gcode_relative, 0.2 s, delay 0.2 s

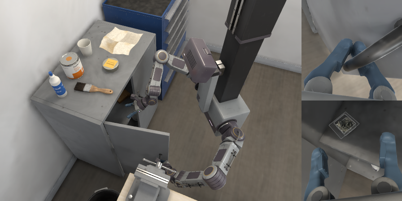R 522 -195 191, 87 -8 -48, -9 -100 0, 72. L 428 138 74, 26 -77 -58, -95 -32 0, 0. Camera 561 635 1464, -13 -56 -82, -96 28 -4

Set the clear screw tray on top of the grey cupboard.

T1 G91 G1 X0.0 Y-0.2 Z0.0
T2 G91 G1 X0.1 Y-0.1 Z0.0 A0.0 B0.0 C0.0 S0.3
